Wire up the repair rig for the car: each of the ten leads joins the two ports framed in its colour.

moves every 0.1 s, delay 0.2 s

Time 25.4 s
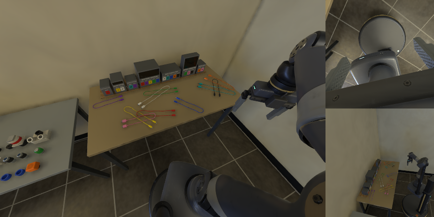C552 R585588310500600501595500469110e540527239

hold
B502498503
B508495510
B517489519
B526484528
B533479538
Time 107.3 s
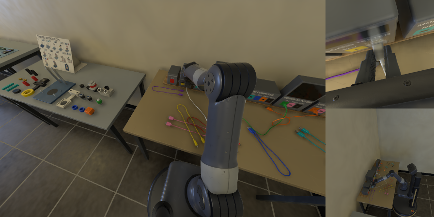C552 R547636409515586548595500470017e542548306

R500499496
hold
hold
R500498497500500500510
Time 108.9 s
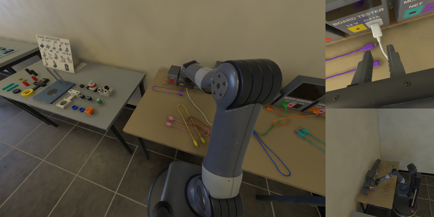C552 R543627397515586549595500470026e541539293

hold
hold
B500497500
B500486500
B501472500
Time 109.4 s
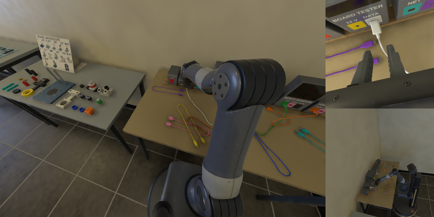C552 R543627396515586549595500470026e541539293

B501458500
B501448500
B501442500
B501441500
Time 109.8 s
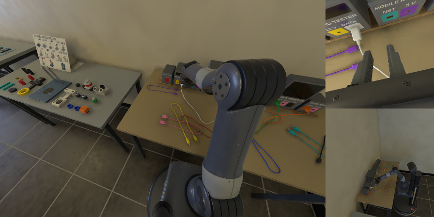C552 R543627396515586549595500470026e542539293

B501444500
B501449500
B501459500
B501473500
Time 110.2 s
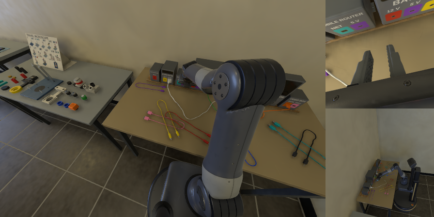C552 R542627396515586549596500470026e538539294

B500488500
hold
hold
hold
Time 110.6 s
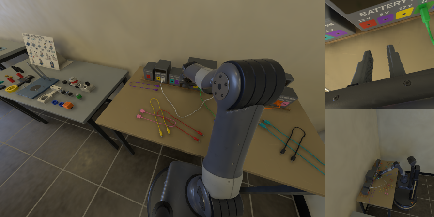C552 R543627396515586549596500470026e541539293

hold
R508499497500500500505
R517499495500499500500
R528499492500497500500
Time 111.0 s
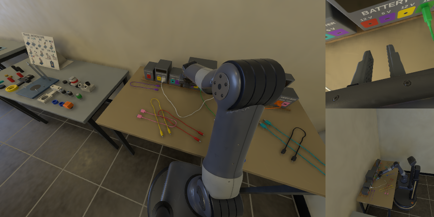C552 R544627396515586549595500470030e542539293

R538499489500494500500
R548499487500490500500
R554500486500487500500
R555499485500486500500
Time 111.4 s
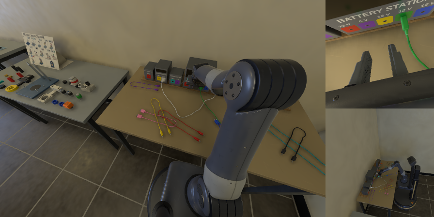C552 R559627392511586550598500479031e548537289

R554499485499486500500
R555500485499486500500
R555500486500486500500
R555500485500486500500
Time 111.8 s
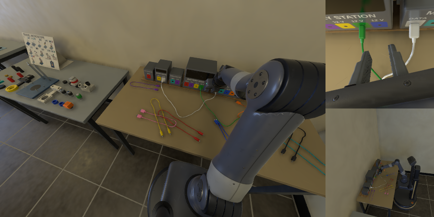C552 R583627386499586550600501500031e559536287

R555500485500486499500
R554500485500486499500
R555500484499485500500
R555502485499485500500
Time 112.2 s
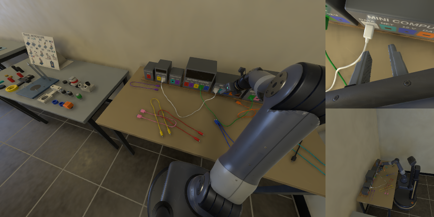C552 R607627380489586550598500521031e572540287

R552505487500487500500
R546512489500489500500
R536518493500492499500
R521519498
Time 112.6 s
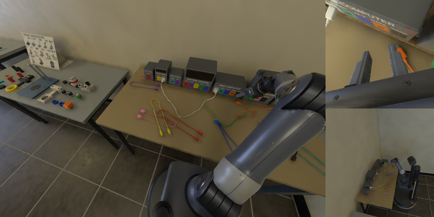C552 R629630374479586546591501540031e587549291

R507517501500499500500
R501510501
hold
R499499499
